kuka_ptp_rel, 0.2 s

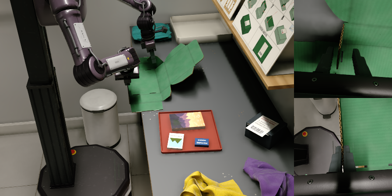R joints 18 40 -66 104 -44 -28 24, 286 -10 853, 0 50 -87, 100 1 0, 3. L joints 28 39 -55 93 -66 -49 117, 431 176 866, 16 1 -99, 2 -100 0, 36. Torso joints 891. Base. Camera 276 -1600 1870, 5 82 -57, 100 -9 -4

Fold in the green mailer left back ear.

R: GRIP(0.3)
L: PTP_REL {A1 0.07, A2 -0.18, A3 0.00, A4 -0.15, A5 -0.06, A6 -0.06, A7 0.01}
